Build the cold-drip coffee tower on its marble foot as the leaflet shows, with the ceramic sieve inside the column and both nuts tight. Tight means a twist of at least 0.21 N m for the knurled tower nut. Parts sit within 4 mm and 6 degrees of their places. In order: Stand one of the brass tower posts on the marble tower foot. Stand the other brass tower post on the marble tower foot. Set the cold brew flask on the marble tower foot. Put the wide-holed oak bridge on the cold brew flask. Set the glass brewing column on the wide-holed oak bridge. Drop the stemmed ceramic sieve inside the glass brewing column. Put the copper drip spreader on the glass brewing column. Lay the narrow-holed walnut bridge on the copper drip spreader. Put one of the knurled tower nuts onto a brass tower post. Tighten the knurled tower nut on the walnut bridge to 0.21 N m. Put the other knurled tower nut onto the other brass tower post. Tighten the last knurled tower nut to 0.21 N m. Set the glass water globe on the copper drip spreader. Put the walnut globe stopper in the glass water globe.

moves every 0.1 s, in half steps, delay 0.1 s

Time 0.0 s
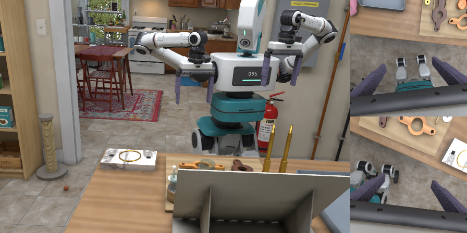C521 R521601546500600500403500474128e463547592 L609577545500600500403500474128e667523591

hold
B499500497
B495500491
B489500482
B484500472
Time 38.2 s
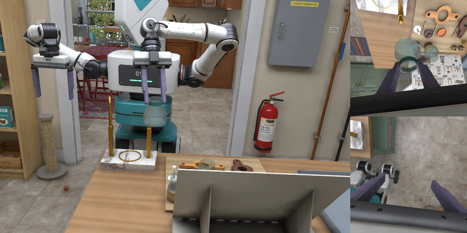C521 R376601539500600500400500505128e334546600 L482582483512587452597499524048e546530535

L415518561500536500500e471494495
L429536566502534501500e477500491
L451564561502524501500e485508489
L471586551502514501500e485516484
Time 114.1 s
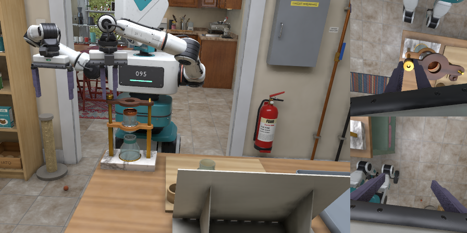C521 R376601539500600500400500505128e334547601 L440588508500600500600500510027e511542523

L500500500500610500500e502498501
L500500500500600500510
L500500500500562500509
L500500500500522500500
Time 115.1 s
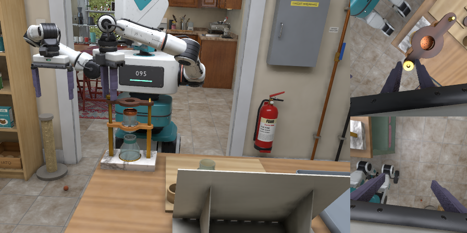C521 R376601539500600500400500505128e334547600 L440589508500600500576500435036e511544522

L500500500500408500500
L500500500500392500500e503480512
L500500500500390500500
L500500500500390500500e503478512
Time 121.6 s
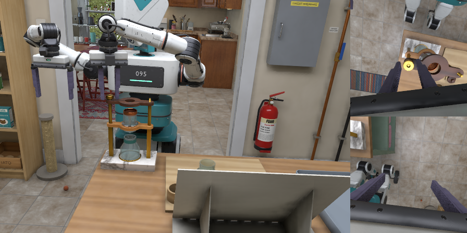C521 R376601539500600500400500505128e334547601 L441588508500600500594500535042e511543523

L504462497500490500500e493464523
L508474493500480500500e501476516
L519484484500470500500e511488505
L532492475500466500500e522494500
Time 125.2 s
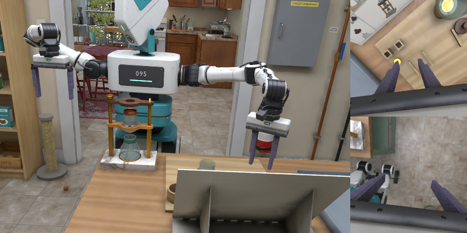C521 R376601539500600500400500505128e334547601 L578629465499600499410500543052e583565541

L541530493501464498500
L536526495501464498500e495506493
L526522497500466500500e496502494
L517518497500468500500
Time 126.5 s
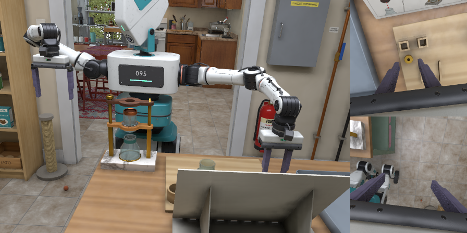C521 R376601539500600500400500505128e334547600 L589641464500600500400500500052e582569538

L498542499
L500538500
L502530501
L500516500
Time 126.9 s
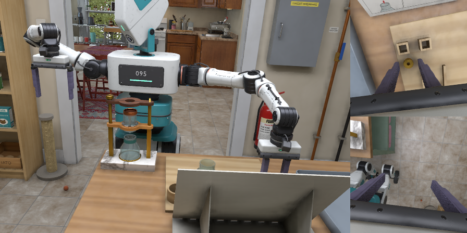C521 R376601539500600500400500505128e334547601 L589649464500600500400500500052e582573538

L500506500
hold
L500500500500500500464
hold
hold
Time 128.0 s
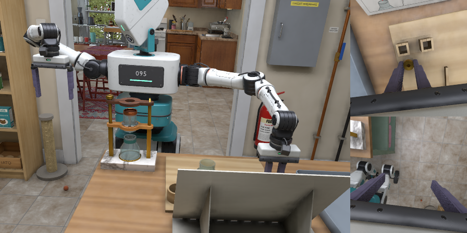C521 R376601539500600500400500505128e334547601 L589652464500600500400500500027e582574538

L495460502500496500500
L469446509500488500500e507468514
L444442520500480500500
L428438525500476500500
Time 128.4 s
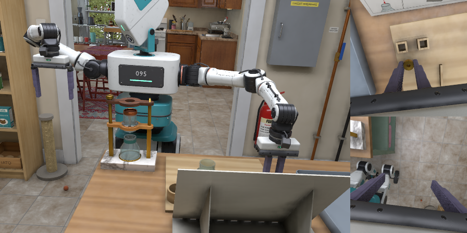C521 R376601539500600500400500505128e334547601 L584643465501600500400501494027e584568541

L422440525502476501500
L420442524502476501500
L418440523501476503500e496470505
L418440523501476503500e491468500
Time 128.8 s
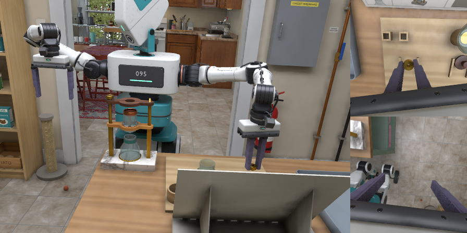C521 R376601539500600500400500505128e334547601 L570631470501600499403501478027e585564544

L416442522502474501500e486472493
L417442520502474501500e482470491
L417442520502476501500e478466490
L417442520502476501500e475466488
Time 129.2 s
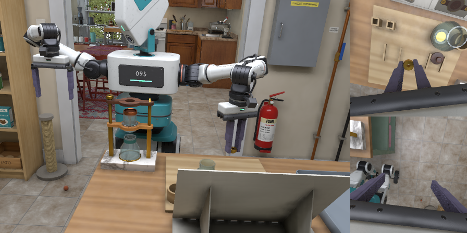C521 R376601539500600500400500505128e334547600 L551618475501600500409501459027e582557543

L416444522500474500500e471466486
L415446524500476500500e468464487
L417446525501476503500e466462488
L416448527501476503500
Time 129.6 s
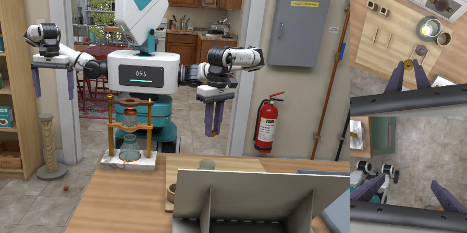C521 R376601539500600500400500505128e334547600 L533606480501600500418501443027e576549541

L416450528500478500500
L416452531500480500500
L415454535500480500500
L416456537500480500500e453458497
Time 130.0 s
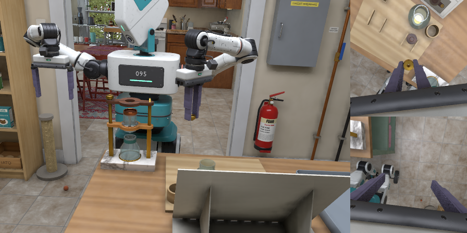C521 R376601539500600500400500505128e334546601 L514594487501600500429501429027e567541538

L417458540501482503500e451458501
L417460544501482503500
L416464546500484500500
L417468549500486500500
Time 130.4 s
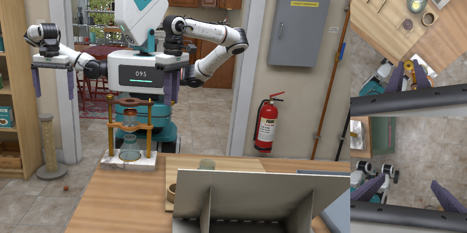C521 R376601539500600500400500505128e334547601 L493584498501600500442501419027e553530538

L424474548501486503500
L445492536501490503500e468478507
L467508522502494501500
L487510509
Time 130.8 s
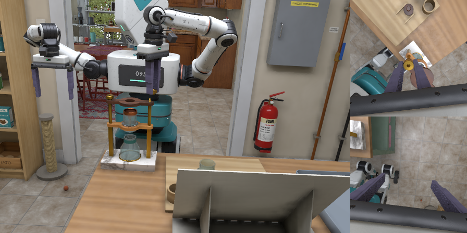C521 R376601539500600500400500505128e334547601 L480580506501600500449500414027e546526539

hold
L500500500499500502500
hold
hold
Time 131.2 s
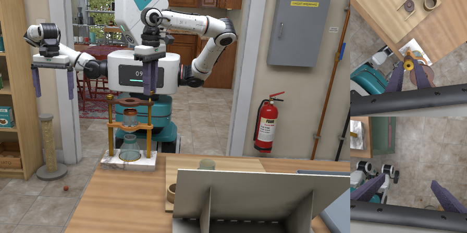C521 R376601539500600500400500505128e334547601 L478582507500600501450501413027e545526539

L500506500
L502512501
L502514501
L499516502
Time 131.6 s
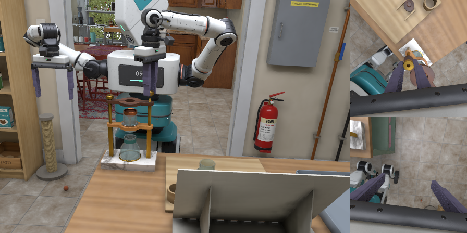C521 R376601539500600500400500505128e334547601 L478583508500600500450500413027e546526538

L499518502
L500520500
hold
L500504500
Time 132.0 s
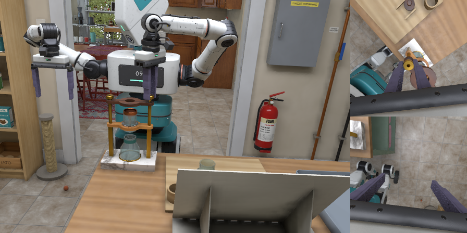C521 R376601539500600500400500505128e334547601 L478587508500600500450500413027e546527538

L500500500
hold
L500500500500508500500
L500500500500546500500
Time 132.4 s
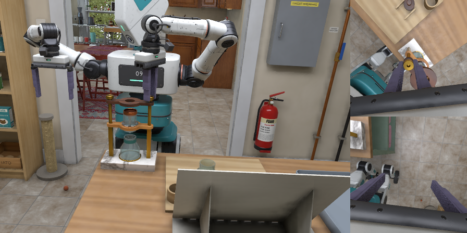C521 R376601539500600500400500505128e334547601 L478587508500600500449500414027e546527538

L500500500500586500500e503522479
L501500498500604500500
L500500500500608500500e504526478
L500500500500610500500
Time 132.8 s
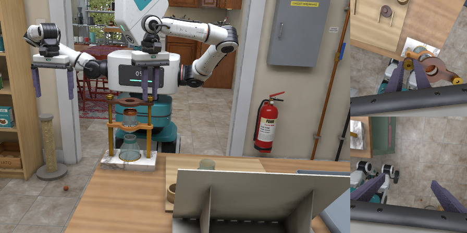C521 R376601539500600500400500505128e334547601 L478587508500600500407500462027e547532534

L500500500500610500500
L500500500500608500500e500524482
L500500500502608501500
L500500500502608501500e499524484
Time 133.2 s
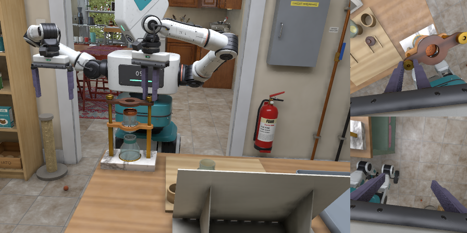C521 R376601539500600500400500505128e334547601 L478587508501600500410500543027e548538529

L500500500502608501500e500508496
L499500502501608503500e502506496
L499500502501608503500e500500500
L498500499502610501500e500500500
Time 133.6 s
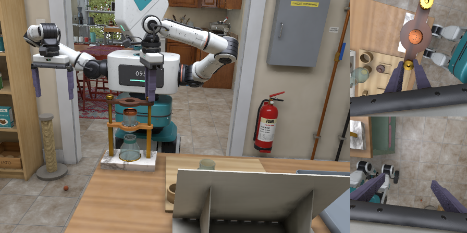C521 R376601539500600500400500505128e334547601 L478587508501600500471500596027e547541527

L497500501502610501500e500500500
L499500502501608503500e501502498
L499500502501608503500e502500501
L500500500502610501500e499498502
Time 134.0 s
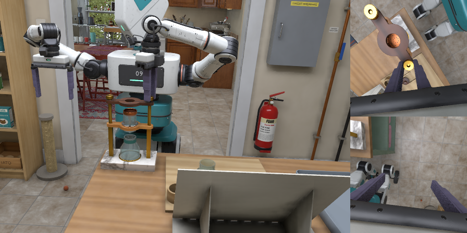C521 R376601539500600500400500505128e334547601 L478587508500600500552500586027e547541527

L500498500502610501500e498502499
L499498502502608501500e500500500
L500498500502608501500e499502497
L499498502502610501500e501502498
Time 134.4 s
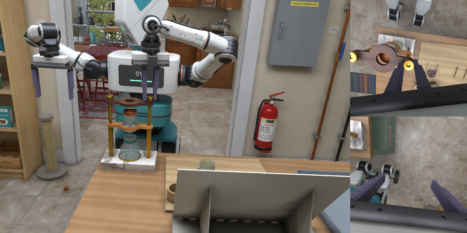C521 R376601539500600500400500505128e334547601 L478587508500600500598500519027e547541527

L499498502502610501500e501502498
L500498500500608500500
L500498500500602500510e497522488
L502498501500564500500
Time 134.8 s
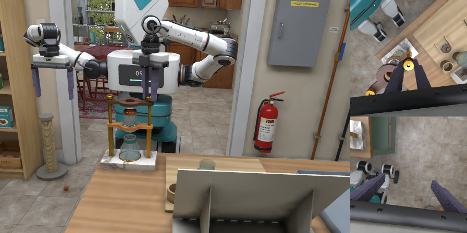C521 R376601539500600500400500505128e334547601 L478588508501600500574500433027e547544525

hold
hold
hold
L500500500502500501500
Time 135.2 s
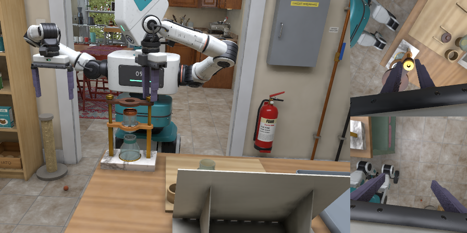C521 R376601539500600500400500505128e334547601 L478587508501600500568499426037e547544525

L500502500500492500500
L500502500500454500500
L500500500500412500500e504476515
L500500500500394500500
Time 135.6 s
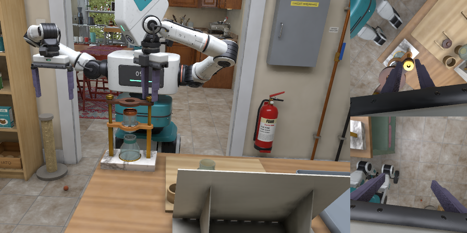C521 R376601539500600500400500505128e334547601 L478587508500600500589500454037e547542526

L500500500498392499500e502472519
L500500500500392500500
L498498499500392500500e499472520
L500500500501392498500
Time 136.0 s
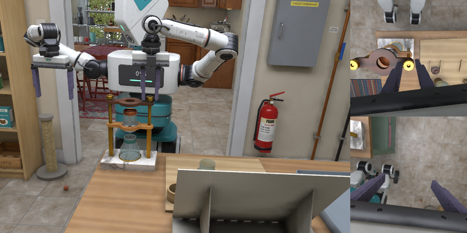C521 R376601539500600500400500505128e334547601 L478587508500600500594500535037e548536530

L500500500501392498500e496470522
L500500500498390499500
L500498500498390499500e497472525
L500500500500392500500
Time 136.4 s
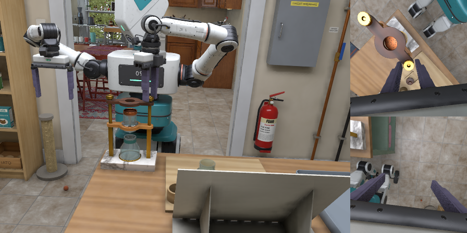C521 R376601539500600500400500505128e334547600 L478587508501600500537500593037e547530535

L500500500500392500500e492470527
L500500500500392500500
L500498500500392500500e486470529
L500500500501392498500
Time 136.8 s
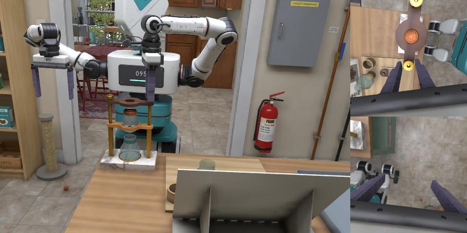C521 R376601539500600500400500505128e334547600 L478587508500600500465500594037e546525540

L500500500498392499500e491486514
L500500500498392499500e499498502
L500500500500398500500e501500498
L500500500500438500500
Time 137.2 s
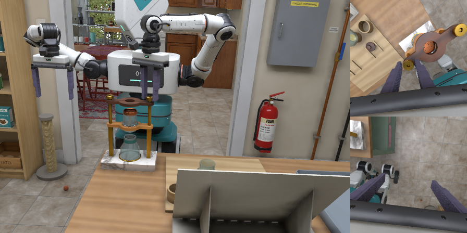C521 R376601539500600500400500505128e334547601 L478587508500600500407500538037e544521543

L500500500500480500500
hold
hold
L500500500500454500500e502504496
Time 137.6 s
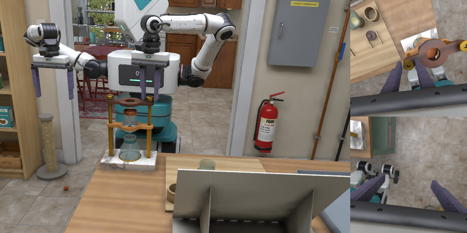C521 R376601539500600500400500505128e334547601 L478587508500600500402500521037e544521543

L500500500500406500500e502504496
L500500500500392500500e500500500
L500500500500392500500e499500502
L500500500500392500500e501502498
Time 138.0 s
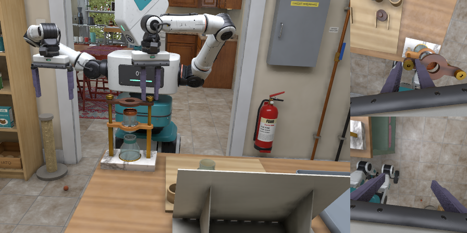C521 R376601539500600500400500505128e334547601 L478587508500600500415500447037e544521543

L500500500500398500500
L500500500500438500500
L499500502500480500500
hold
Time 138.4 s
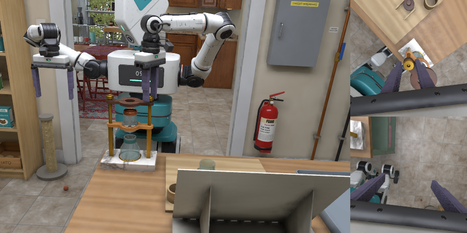C521 R376601539500600500400500505128e334547601 L478587508500600500450500413037e543520544

L501500498500500500479
hold
L500500500
hold
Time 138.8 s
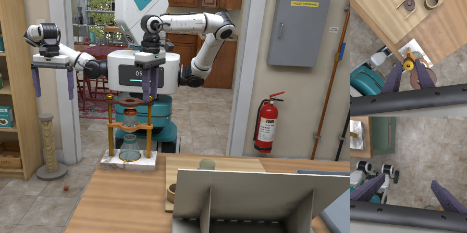C521 R376601539500600500400500505128e334547601 L478587508500600500450500413037e543520544

hold
hold
L500500500500504500500
L500502500500518500500
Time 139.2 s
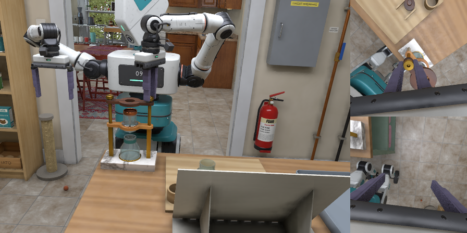C521 R376601539500600500400500505128e334547601 L478587508500600500450500413027e543520544

L500502500500536500500
L500502500500566500500
L500502500500594500500e512526475
L500502500502606501500
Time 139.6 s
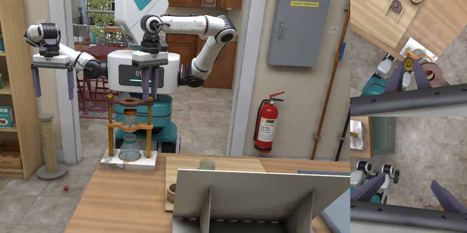C521 R376601539500600500400500505128e334547601 L478587508500600500421500439027e545523541

L500502500502610501500e510530474
L500502500502610501500
L500502500500608500500
L500502500501608503500e507526477
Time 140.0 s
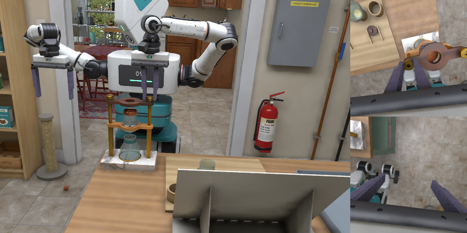C521 R376601539500600500400500505128e334547601 L478587508501600500402501518027e547530536

L500502500502608501500
L500502500500608500500
L500502500502610501500e502528481
L500502500502610501500
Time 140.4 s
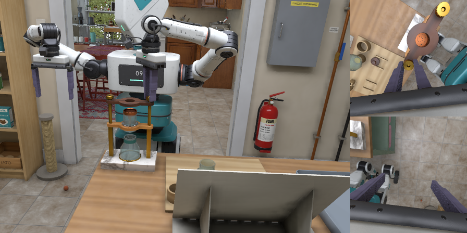C521 R376601539500600500400500505128e334547601 L478587508501600500457500590027e547537529

L499502502502608501500
L499502502502608501500e500520487
L499502502502608501500e501504498
L500502500502610501500e501496503
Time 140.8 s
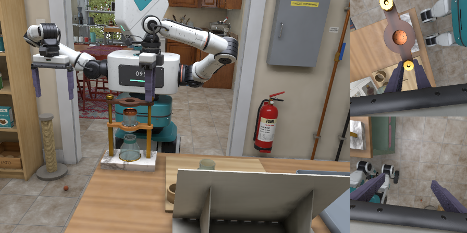C521 R376601539500600500400500505128e334547601 L478587508501600500528500596027e547541527

L500502500502610501500e501502498
L500502500502608501500e501502498
L500502500502608501500e501502498
L500500500500608500500e500502500
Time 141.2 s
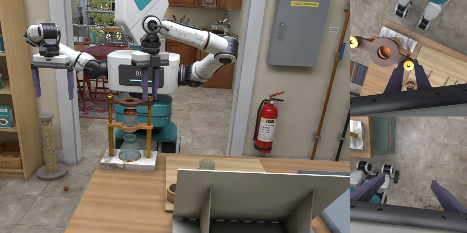C521 R376601539500600500400500505128e334547601 L478588508500600500594500534027e547541527

L500500500500610500500e501504498
L500500500502610501500e501498503
L500500500502608501500e501502498
L500500500500608500500
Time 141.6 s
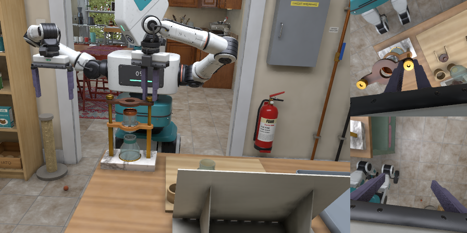C521 R376601539500600500400500505128e334547601 L478588508501600500593499463027e547541527

L500500500501602503510e498522486
L500500500501562503509
L500500500500522500500
hold
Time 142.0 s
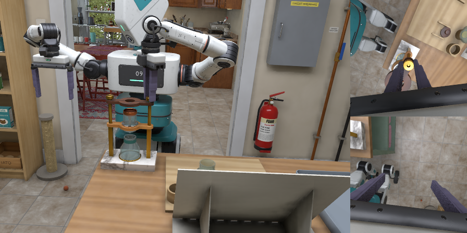C521 R376601539500600500400500505128e334547601 L478588508500600500556500417027e547544525

hold
hold
L500500500500492500500
L500500500500452500500
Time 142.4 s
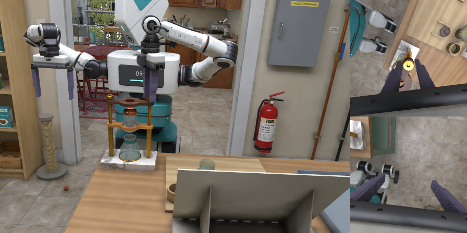C521 R376601539500600500400500505128e334547601 L478588508501600500556500417036e547544524

L500500500500412500500e505480513
L500500500500394500500
L499500502500392500500e504472520
L500500500498392499500
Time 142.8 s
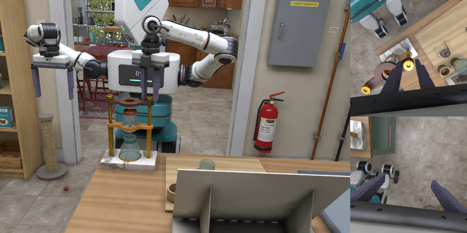C521 R376601539500600500400500505128e334547601 L478588508500600501595500469036e547541527

L500498500498392499500e500472522
L500500500500392500500
L500500500500390500500e499472521
L500500500500390500500
